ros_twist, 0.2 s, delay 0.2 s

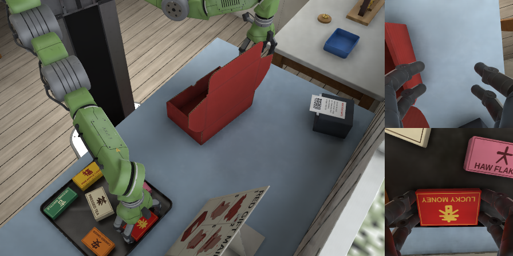R 672 -193 19, 0 0 -100, -29 96 0, 85, tips 18 -51 147, 18 50 147, -18 50 147, -18 -51 147. L 414 439 127, 0 0 -100, 0 100 0, 68, tips 19 42 147, 18 -41 147, -18 -42 147, -18 42 147. Base. Camera 1072 -293 976, -49 34 -80, 56 83 1

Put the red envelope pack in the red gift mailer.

right_twist: {linear: {x: -0.007, y: 0.003, z: 0.244}, angular: {x: 0.00, y: 0.00, z: 0.04}}
right_gripper: {position: 0.070}
right_thumb: {thumb_x: 0.000, thumb_y: 0.000, thumb_z: 0.000}
right_index: {index_x: 0.000, index_y: 0.000, index_z: 0.000}
right_middle: {middle_x: 0.000, middle_y: 0.000, middle_z: 0.000}
right_ring: {ring_x: 0.000, ring_y: 0.000, ring_z: 0.000}
left_twist: {linear: {x: 0.000, y: 0.000, z: 0.000}, angular: {x: 0.00, y: 0.00, z: 0.00}}
left_gripper: {position: 0.068}
left_thumb: {thumb_x: 0.000, thumb_y: 0.000, thumb_z: 0.000}
left_index: {index_x: 0.000, index_y: 0.000, index_z: 0.000}
left_middle: {middle_x: 0.000, middle_y: 0.000, middle_z: 0.000}
left_ring: {ring_x: 0.000, ring_y: 0.000, ring_z: 0.000}
cmd_vel: {linear: {x: 0.000, y: 0.000}, angular: {z: 0.00}}
